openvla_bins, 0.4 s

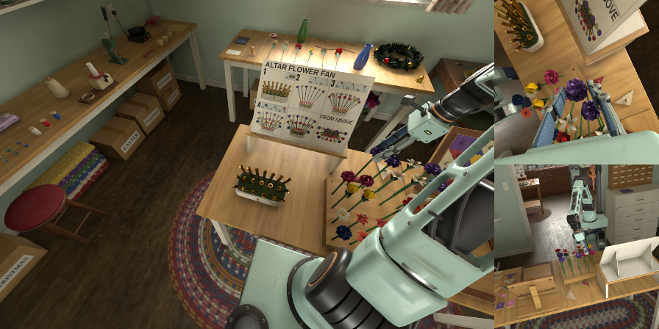R 471 -46 642, -25 48 84, 50 -69 53, 50. Base. Camera 787, 0 -57 -82

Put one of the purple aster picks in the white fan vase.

113 94 85 126 134 130 80 128 128 128
